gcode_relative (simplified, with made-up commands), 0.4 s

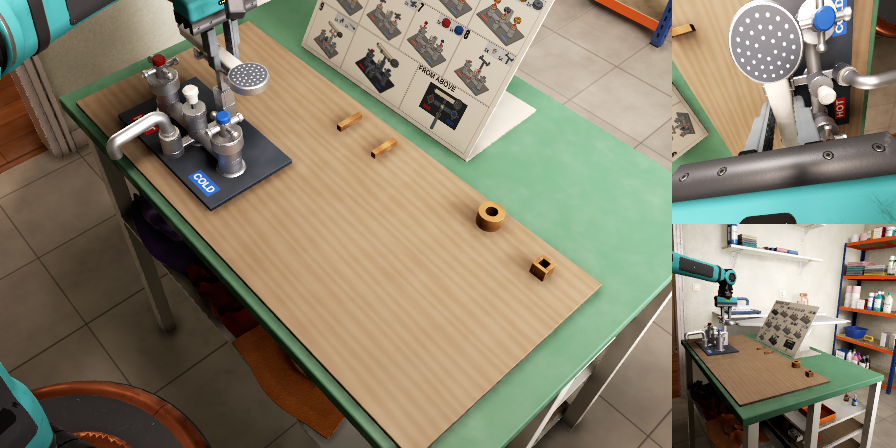R 578 256 164, 0 0 -100, -100 -6 0, 23. Camera 198 -506 790, 39 49 -78, 79 -61 1

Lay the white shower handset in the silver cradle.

G91 G1 X-0.1 Y-0.3 Z-6.8 A0.0 B0.0 C0.0 S12.5
